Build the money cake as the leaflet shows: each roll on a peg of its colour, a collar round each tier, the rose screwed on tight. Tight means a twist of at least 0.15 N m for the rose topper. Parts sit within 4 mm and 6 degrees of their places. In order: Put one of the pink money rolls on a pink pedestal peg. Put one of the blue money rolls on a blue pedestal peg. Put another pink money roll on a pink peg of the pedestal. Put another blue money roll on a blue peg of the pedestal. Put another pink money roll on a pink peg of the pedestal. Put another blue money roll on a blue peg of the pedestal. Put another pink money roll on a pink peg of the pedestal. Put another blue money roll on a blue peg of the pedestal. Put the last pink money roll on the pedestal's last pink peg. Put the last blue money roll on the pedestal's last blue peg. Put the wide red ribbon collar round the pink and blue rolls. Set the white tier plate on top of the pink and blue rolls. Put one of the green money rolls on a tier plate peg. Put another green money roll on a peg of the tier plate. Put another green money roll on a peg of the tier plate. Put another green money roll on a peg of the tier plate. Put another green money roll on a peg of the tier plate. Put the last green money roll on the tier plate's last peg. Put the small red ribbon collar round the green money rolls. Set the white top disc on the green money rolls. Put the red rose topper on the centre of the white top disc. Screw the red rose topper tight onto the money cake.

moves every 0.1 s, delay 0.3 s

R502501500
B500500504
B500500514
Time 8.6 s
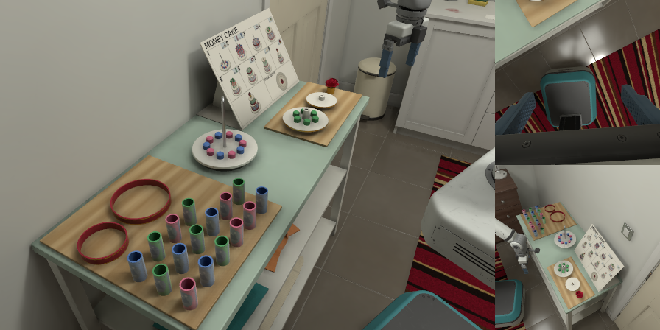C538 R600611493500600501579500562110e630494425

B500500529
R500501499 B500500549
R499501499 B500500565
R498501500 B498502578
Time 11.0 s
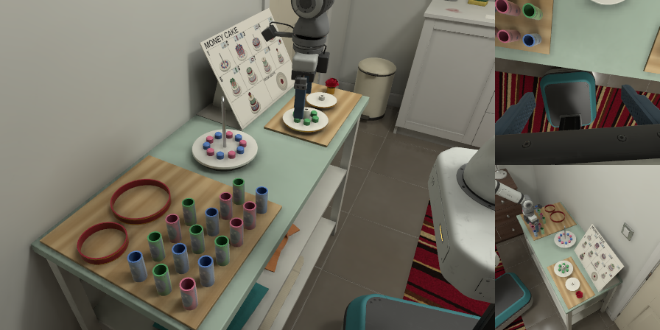C538 R530612447500600500526500597110e595495410

B536507485
B527507484
B519507479
hold
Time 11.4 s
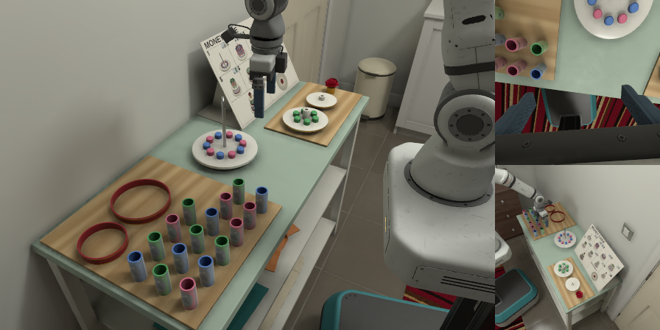C538 R508613449501600501525499597110e581493413

hold
hold
hold
hold
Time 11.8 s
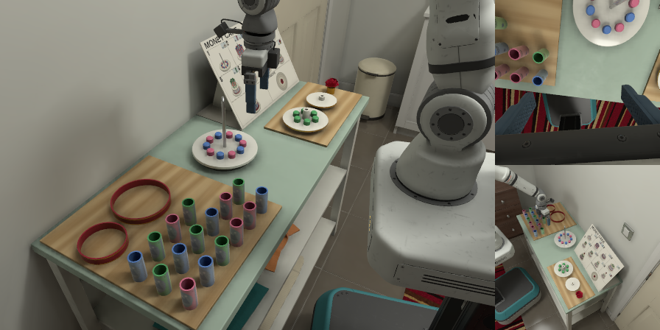C538 R507612453500600501527499596110e576492414

hold
hold
hold
hold
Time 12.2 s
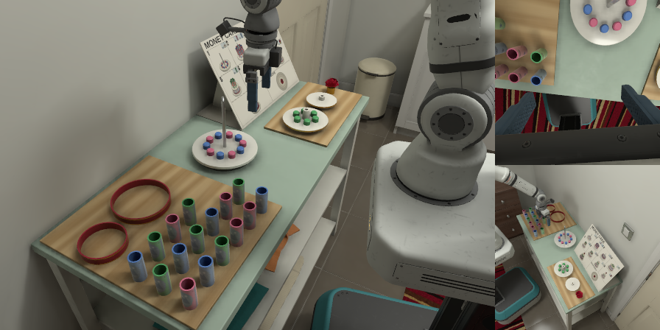C538 R507612454500600501528499596110e576492414

hold
R502501499 B501500499
B505500493
B510500485
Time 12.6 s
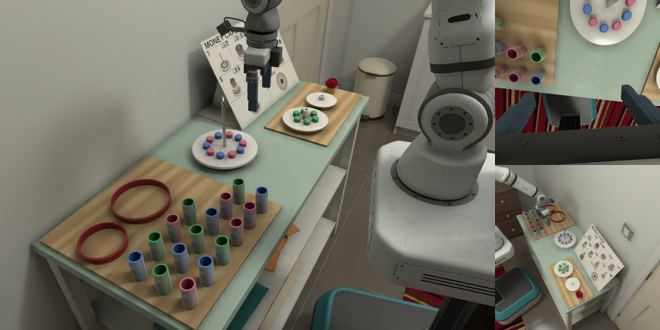C538 R508611454500600501528500596110e576492414

B511500479
B507500481
hold
hold
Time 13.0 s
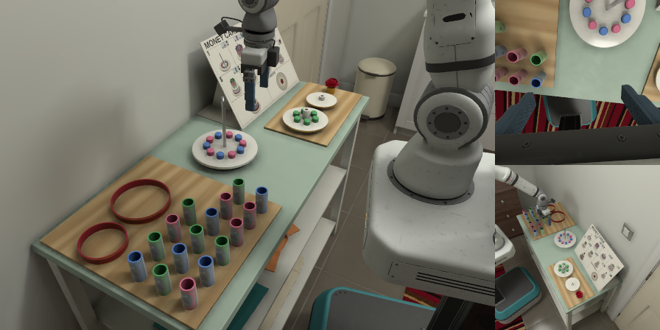C538 R505612455500600501529499596110e574492415

hold
hold
hold
hold
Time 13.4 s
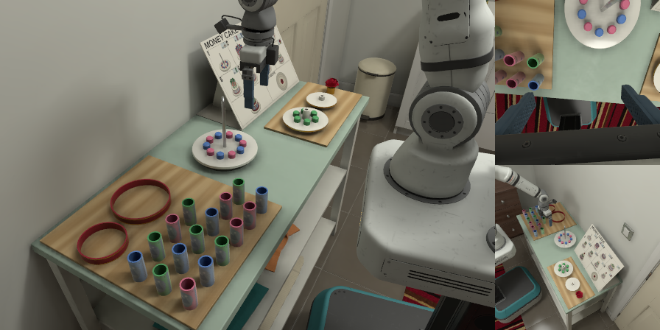C538 R506612458500600501531500595110e573492416

R500490497500500500460 B500500500
R498483493500500500460
R494499482500498500460
R490524473500495500460
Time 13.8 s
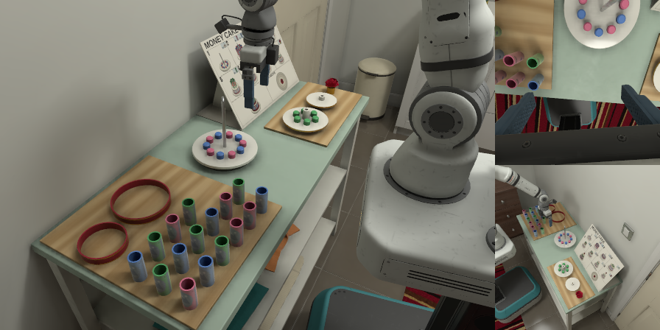C538 R506611458500600500531500595110e573492416

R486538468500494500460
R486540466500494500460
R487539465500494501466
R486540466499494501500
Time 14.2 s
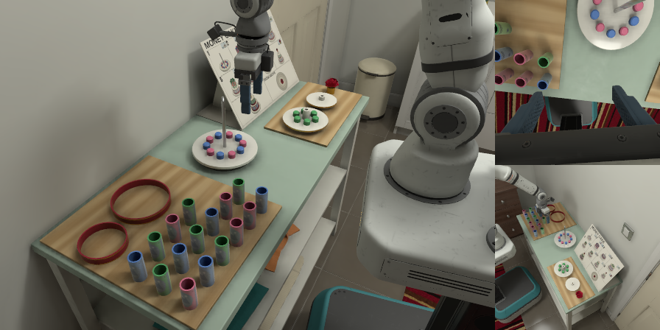C538 R502615449500600501527499596082e572492414

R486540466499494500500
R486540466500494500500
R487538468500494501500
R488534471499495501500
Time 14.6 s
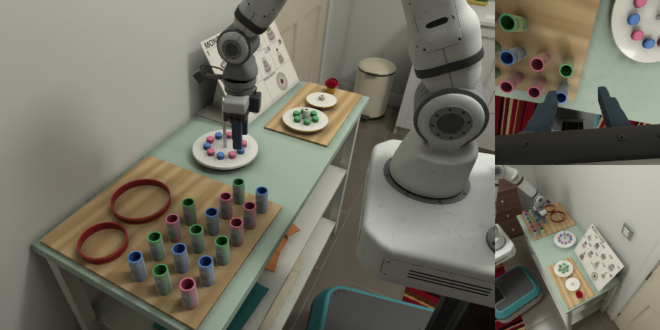C538 R495632434500600500518500598046e558497414

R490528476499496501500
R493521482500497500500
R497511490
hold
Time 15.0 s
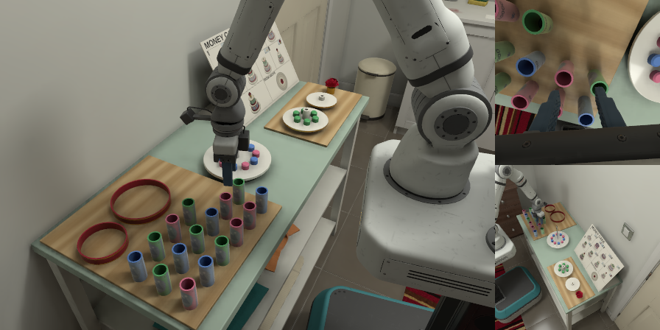C538 R489648421500600500510500600044e542505411

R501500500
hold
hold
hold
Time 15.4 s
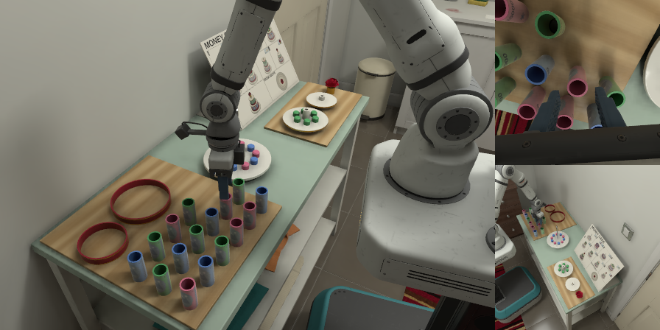C538 R488652417500600500508500600044e536509409

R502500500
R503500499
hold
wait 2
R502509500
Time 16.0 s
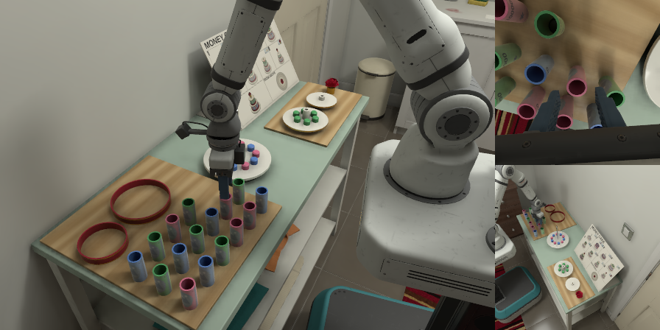C538 R488652417500600500508500600044e537509409

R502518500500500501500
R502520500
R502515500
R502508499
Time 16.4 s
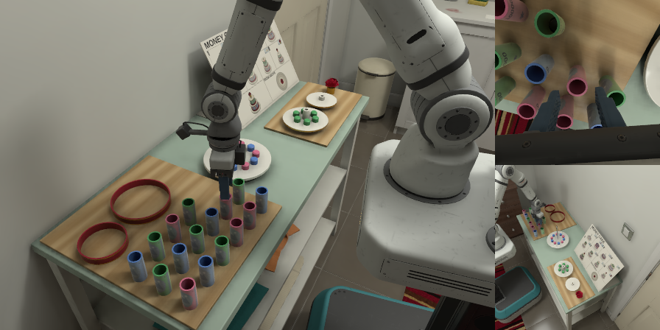C538 R488653417500600500508500600044e536510409

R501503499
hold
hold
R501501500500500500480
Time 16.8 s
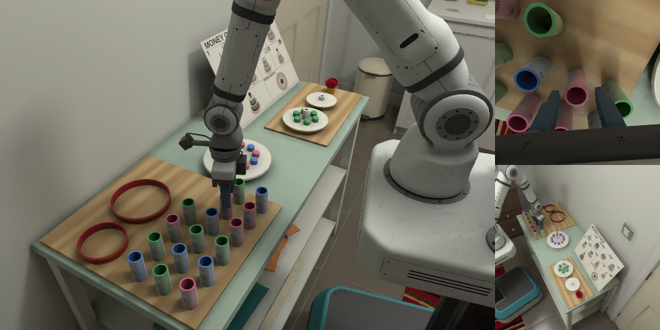C538 R488659417500600500508500600044e531513410

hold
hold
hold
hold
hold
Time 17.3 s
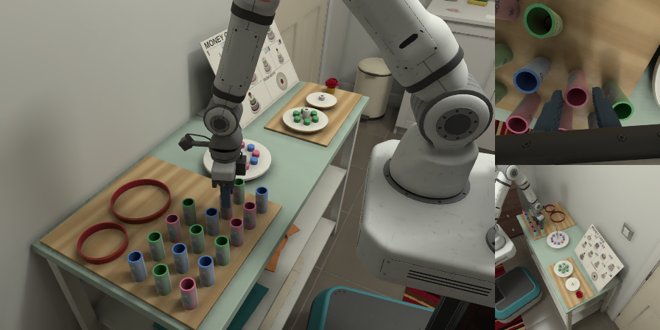C538 R488660417500600500508500600033e531514410

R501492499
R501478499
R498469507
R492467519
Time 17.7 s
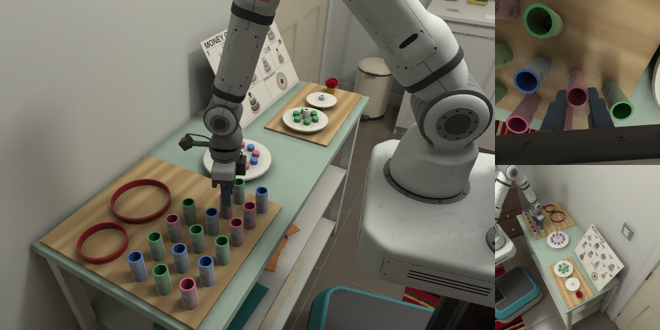C538 R488659417500600500508500600027e531514410

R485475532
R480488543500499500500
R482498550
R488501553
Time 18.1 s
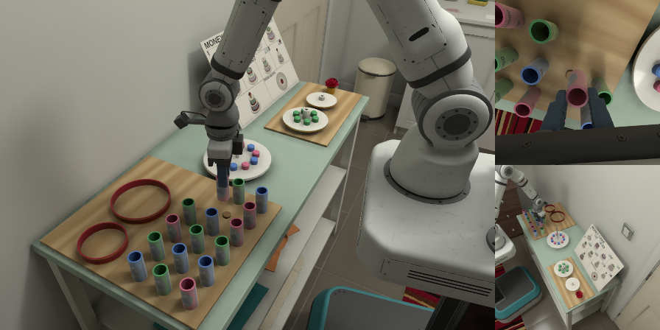C538 R485646423499600500508500600026e539507411

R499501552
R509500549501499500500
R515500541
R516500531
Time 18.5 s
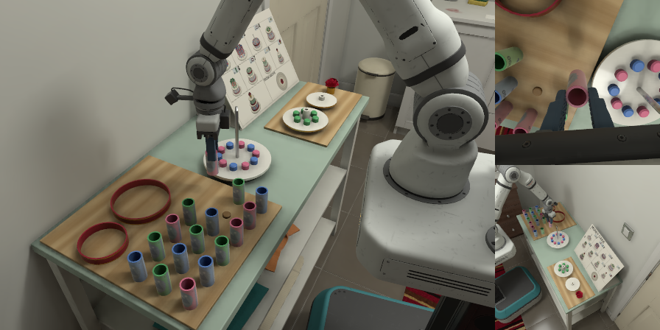C538 R478645445500600500507500600026e538510421

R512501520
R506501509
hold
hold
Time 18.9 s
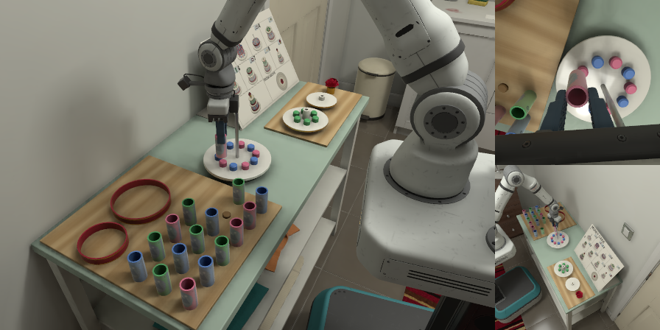C538 R484645461500600500506500600026e541511430

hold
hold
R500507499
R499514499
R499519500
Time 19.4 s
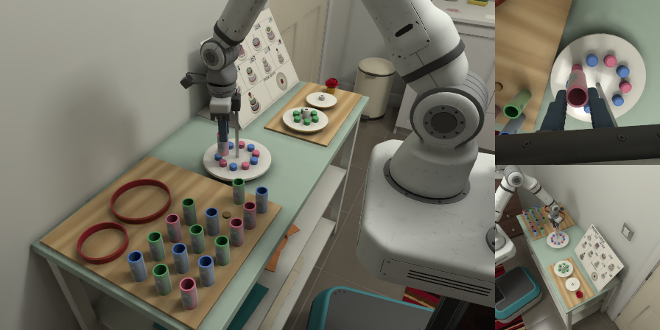C538 R485645462500600500506500600026e541511432

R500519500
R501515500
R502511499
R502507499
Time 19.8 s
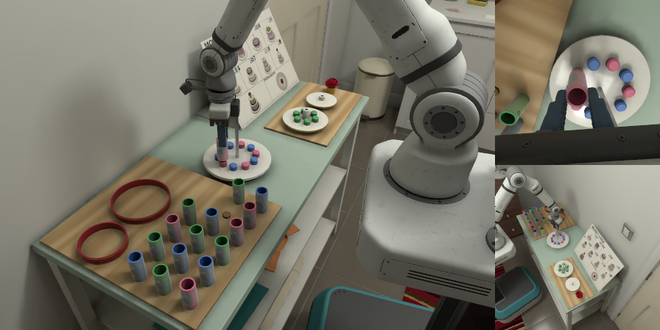C538 R484650462500600500506500600026e538514433

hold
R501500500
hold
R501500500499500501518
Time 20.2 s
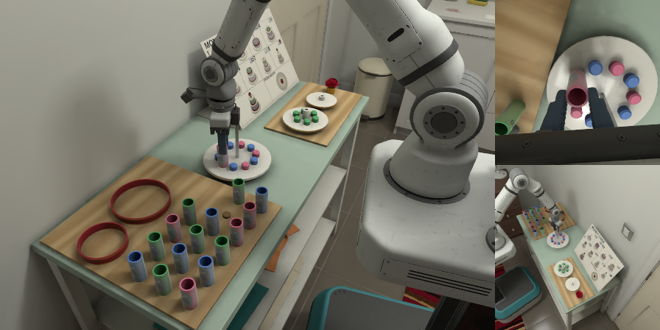C538 R484655462500600501506499600026e536517435

hold
R502500500500499500500
hold
R501498499
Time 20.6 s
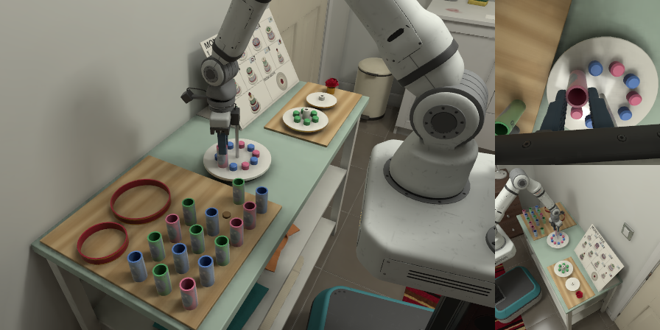C538 R484655462499600500506500600030e536517435

R501488499
R502477498500501500500
R503470490500506500500
R503470480500512500500
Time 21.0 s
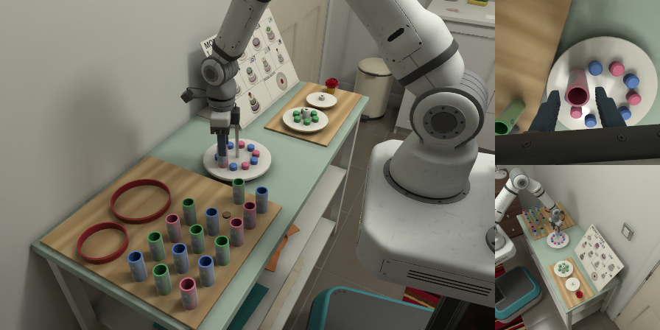C538 R484654462500600500506500600044e536517435

R507485468500515500500
R512501460500517500500
R520510459500517500500
R526511461500517500500
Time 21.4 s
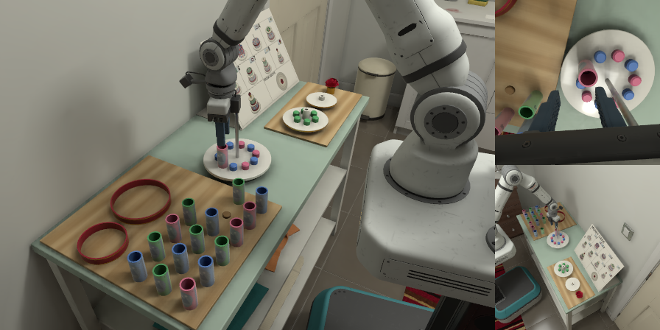C538 R484642456500600500518500598044e542510429

R531511464500517500500
R532512466499517500500
R531511469499515500500
R529510472500513500500
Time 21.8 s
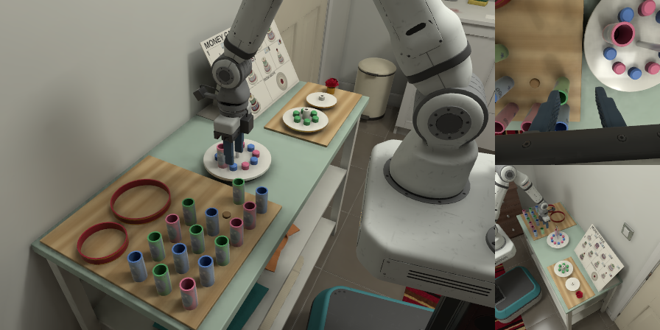C538 R494646439500600501542500591044e544506421

R524508477500510500500
R518506482500507500500
R510503491
R504501497
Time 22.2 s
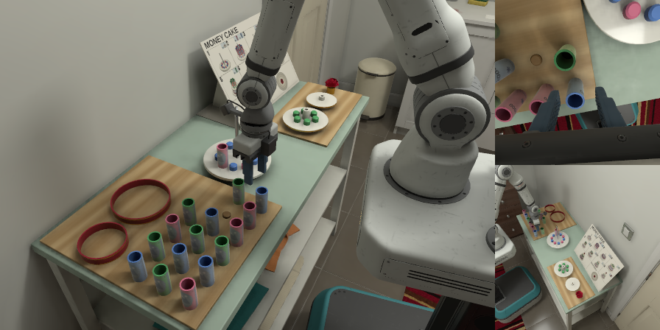C538 R506651426500600500561500580044e545504415

hold
R501501500
R502502499
R502509499
